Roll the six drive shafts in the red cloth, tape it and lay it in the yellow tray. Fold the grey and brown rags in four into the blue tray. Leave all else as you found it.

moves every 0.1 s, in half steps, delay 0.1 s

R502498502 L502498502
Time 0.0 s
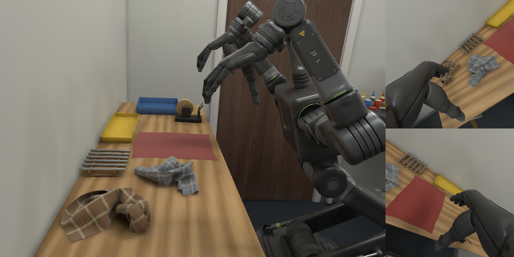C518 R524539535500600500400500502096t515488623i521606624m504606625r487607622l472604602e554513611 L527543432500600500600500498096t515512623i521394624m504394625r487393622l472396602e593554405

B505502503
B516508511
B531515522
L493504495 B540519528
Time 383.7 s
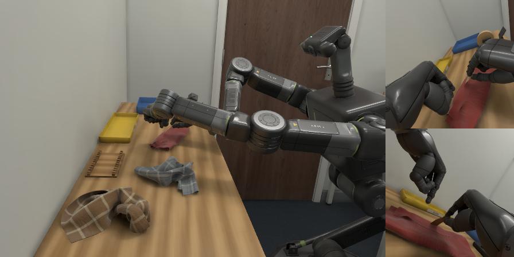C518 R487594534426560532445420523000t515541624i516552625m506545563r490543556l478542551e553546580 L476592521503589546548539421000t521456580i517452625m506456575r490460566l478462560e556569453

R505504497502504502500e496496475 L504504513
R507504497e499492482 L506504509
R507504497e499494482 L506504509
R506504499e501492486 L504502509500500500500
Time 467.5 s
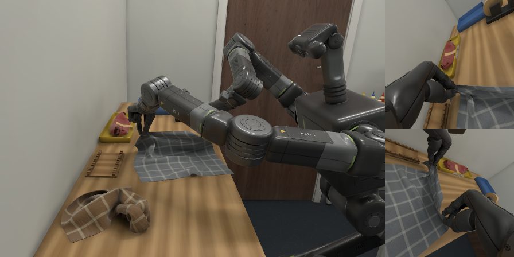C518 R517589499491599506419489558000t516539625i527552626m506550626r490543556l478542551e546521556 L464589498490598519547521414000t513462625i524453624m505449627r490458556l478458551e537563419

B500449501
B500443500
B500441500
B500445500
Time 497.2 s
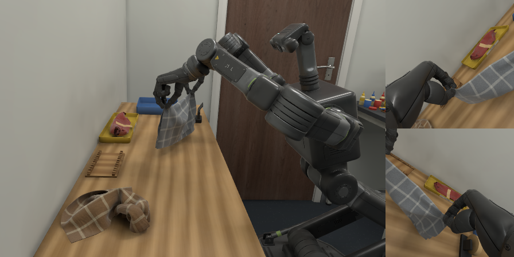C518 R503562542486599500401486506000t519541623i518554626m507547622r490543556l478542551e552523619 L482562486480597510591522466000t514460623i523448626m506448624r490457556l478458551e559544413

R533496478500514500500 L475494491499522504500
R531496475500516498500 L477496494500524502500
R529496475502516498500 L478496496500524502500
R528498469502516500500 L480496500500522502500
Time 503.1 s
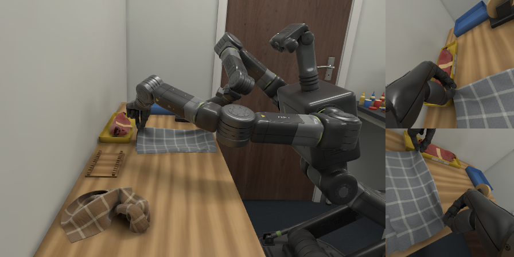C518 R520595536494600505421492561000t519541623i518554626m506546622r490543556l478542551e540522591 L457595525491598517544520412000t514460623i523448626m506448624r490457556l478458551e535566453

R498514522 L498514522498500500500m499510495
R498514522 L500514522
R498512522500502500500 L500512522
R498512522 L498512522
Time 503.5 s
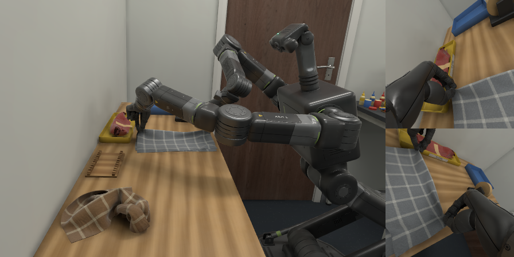C518 R519598540494600505422492562000t519541623i518554626m506546622r490543556l478542551e540524595 L456598530492598516544518412000t514460623i523448626m506448624r490457556l478458551e534567458

R498514522500502498500 L498512520498500500500
R498514520 L500512520
R498512520500502500500 L501512518
R499510516 L499510516
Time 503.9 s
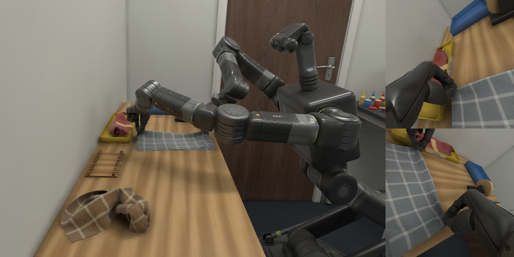C518 R518601545495600505422493563000t519541623i518554626m506546622r490543556l478542551e539526599 L456601534492598516544517412000t513460623i523448626m506448624r490457556l478458551e533568463

R499508514500502500500 L499510514e500498524
R500508512500502500500 L501508514e500494522
R500506512 L502506511e499496518
R501506508 L502504509
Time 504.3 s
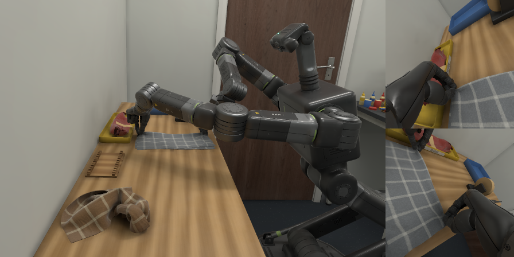C518 R517604548495600505423493564000t519541623i518554626m506546622r490543556l478542551e539527601 L455604537492598515544517412000t513460623i523448626m506448624r490457556l478458551e533568467

R501502506500502500500 L501502504
R502500502
hold
hold
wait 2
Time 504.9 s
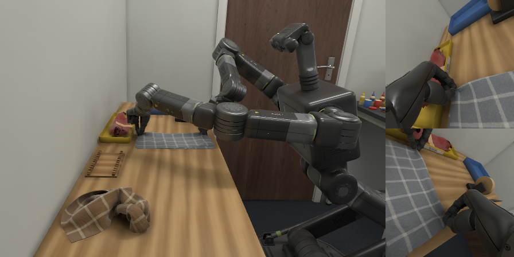C518 R517604549495600505424493565000t519541623i518554626m506546622r490543556l478542551e539528603 L455605538492598515544517412000t513460623i523448626m506448624r490457556l478458551e533568469

R503498496 L505498497
L505498495
R501498496
hold
R502498498
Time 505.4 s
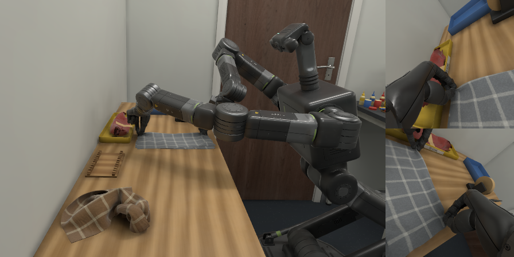C518 R517604549495600505424493565000t519541623i518554626m506546622r490543556l478542551e539528602 L455605538492598515544517412000t513460623i523448626m506448624r490457556l478458551e533568468

hold
Rt500526487 Lm500509495
Rt499518492i503487494m499499498r500499502l500499501 Lt503487495i499506497m500504497r500501502l500501501
Rt497501499i505500499m500509502r500499504l501499503 Lt502501499i501495499m500494500r500502506l500501503
Rt496488501i504509500m500518503r500497507l501497506 Lt501511501i501487501m500488501r500501506l501503506
Rt494485502i502511500m500519504r500498508l501498507 Lt501513501i501486500m500488501r500502508l501502507
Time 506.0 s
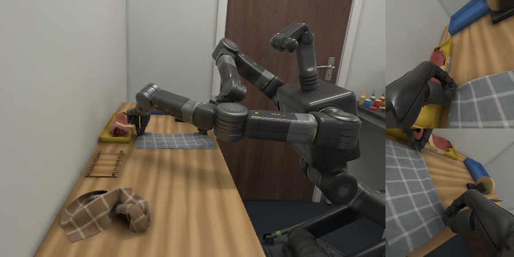C518 R517604549495600505424493564000t520542623i522555626m506548622r490542558l478541552e539528602 L455605538492598515544517412000t514460623i523447625m506446624r490458558l478459552e533568468

Rt496486502i502510500m500514502 Li500490500r500501505
Rt499494501i501505500m500505501r500500502 Lm500497500r500501503
Rt500499500i500501500m501500500r500500501l500500501 Lt500501500i500499500r500500501
Rm500499500r500500501 Li500501500r500500501
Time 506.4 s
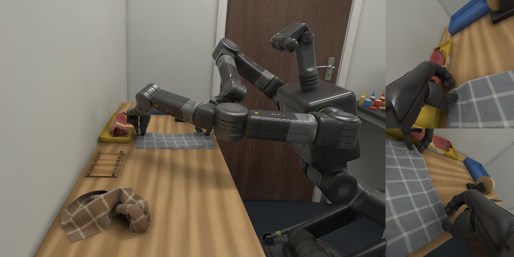C518 R517604549495600505424493565024t515527625i524566625m506567625r490540565l479539559e539528602 L455605538492598516544517412023t515472624i524434625m506434625r490460565l479461559e533568468

Ri500499500m500499500 Li500501500
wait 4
R502492498 L502492498
R502488500 L504486501
R500478500 L506478501
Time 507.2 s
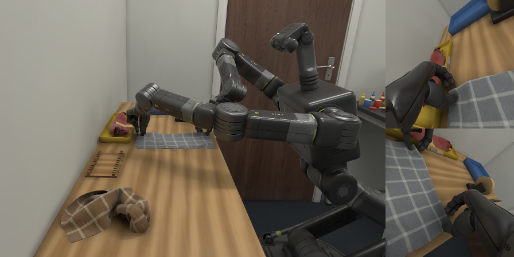C518 R517604549495600505424493564023t515528624i524565625m506566625r490540566l478539559e539528602 L455604538492598516544517412022t515472624i524435625m506434625r490460566l479461559e533568468

R500472502 L506472501
R500468502500498502500 L507466497500498500500
R499468504500496502500e516486515 L511466494500494498500
R496468509498490502500e522488526 L520466481500486498500
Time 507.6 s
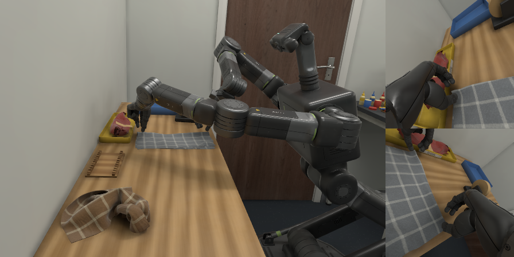C518 R517599550494600505423493564023t515528624i524565625m506566625r490540566l478539559e541526604 L456599538492598516545517412022t515472624i524435625m506434625r490460566l479461559e533565468

R491470515498484502500 L526464468501480496500
R489472516497480504500 L533464455503474494500
R489474518495478503500 L537466452503470494500e517462420
R486472520495476503500 L540468448503468494500e522456423
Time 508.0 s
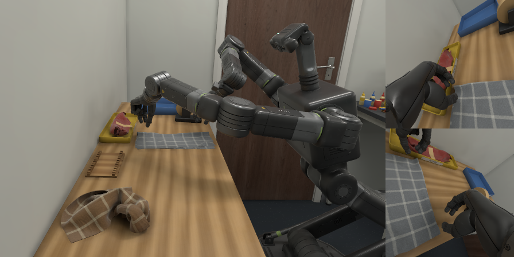C518 R514593553492600502417493555023t515528624i524565625m506566625r490540566l478539559e546524612 L461592531492599515559517421022t515472624i524435625m506434625r490460566l479461559e535560455

R486472522495476505500 L542466449503468494500e527456430
R488474522495476505500 L542466451503468494500e530458438
R486474522495474505500 L540466450503468492500e530460447
R484476519495474503500 L540470450503468492500e531464451
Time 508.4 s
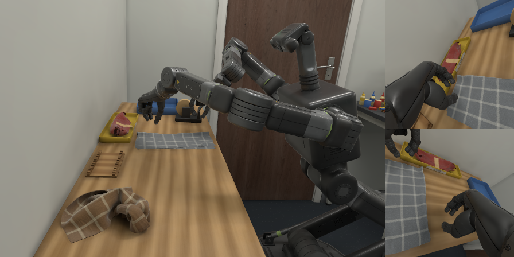C518 R511588557490599496408492539023t515528624i524565625m506566625r490540566l478539559e552528624 L469585521492598516576516437022t515472624i524435625m506434625r490460566l479461559e541550439

R484478519495474503500 L540474450503468492500e533468453
R480482519493474503500 L544482451503468492500e535468456
R477488516494472501500 L547490454503470492500
R473494513494470499500 L548498458503470492500
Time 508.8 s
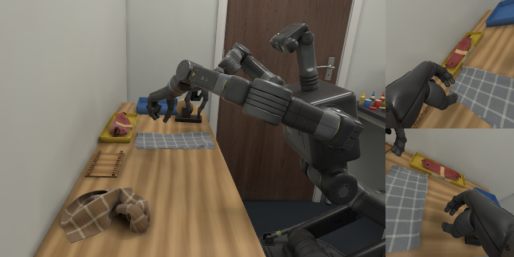C518 R507584561489599490403492521023t515528624i524565625m506566625r490540566l478539559e559534635 L478581511493598517589514457022t515472624i524435625m506434625r490460566l479461559e548543429

R472494511492468499500 L549500456505470493500
R472494511492468499500 L551504456505470493500
R473494513494468501500 L551504456505470493500
R473494513494470501500 L548504460505472493500
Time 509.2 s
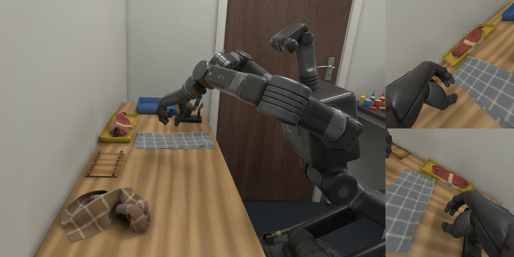C518 R501583563494598484400494499023t515528624i524565625m506566625r490540566l478539559e563542642 L488582502494598519597510477022t515472624i524435625m506434625r490460566l479461559e555539420

R475496512494472501500 L543502463505474495500
R482496507494478501500 L534502472503480494500e521490484
R489496504496486501500 L524500480501486496500
R495496503 L512498490
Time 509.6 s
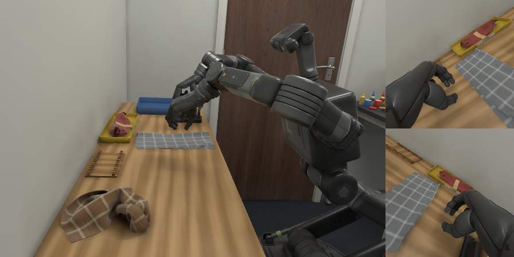C518 R496583565497598478402493481023t515528624i524565625m506566625r490540566l478539559e565547646 L496583496494598521600507495022t515472624i524435625m506434625r490460566l479461559e561538414

R500498500500498500500
L502500498
hold
Lt500501500i500498500m500499500
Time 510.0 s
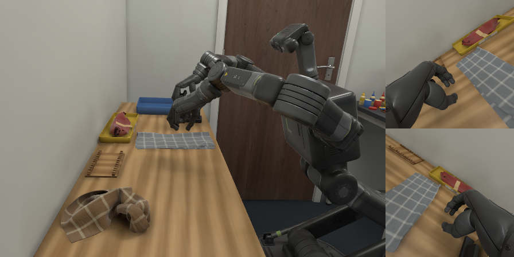C518 R495583565497598478402493479023t515528624i524565625m506566625r490540566l478539559e565548646 L497583495494598521600507496022t515472624i524435625m506434625r490460566l479461559e563537414

L507500505500504500500
L512502510498510502500i500499500
L520508522494518501500
L527512529492524501500
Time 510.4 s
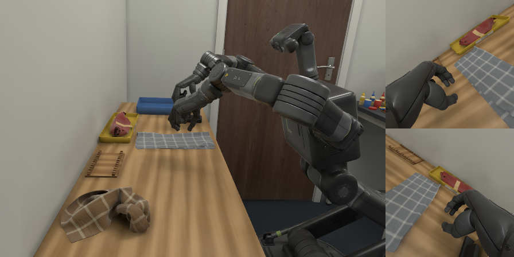C518 R495583565497598478402493479023t515528624i524565625m506566625r490540566l478539559e565548646 L498584497495598520599507491024t515473624i524433625m506434625r490460566l479461559e562538414

L532514536492528501500
L536514537491530502500
L536516537491530502500
L538518539491532502500e487498516
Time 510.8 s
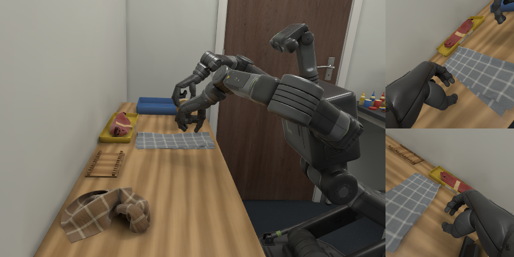C518 R495583565497598478402493479023t515528624i524565625m506566625r490540566l478539559e565548646 L504587504497599514596507471024t515473624i524433625m506434625r490460566l479461559e560538416

L536516539492532501500
L536516537492530501500
L536518537492530501500
L536516537491530502500
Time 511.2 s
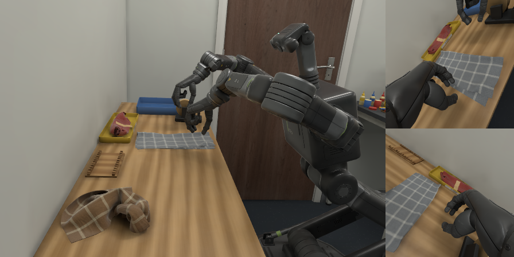C518 R495583566497598478402493479023t515528624i524565625m506566625r490540566l478539559e565548646 L512591512499600508587505450024t515473624i524433625m506434625r490460566l479461559e557538419

L532516534493526503500
L528518527496518501500
L520518522496510499500
L515518517498504500500
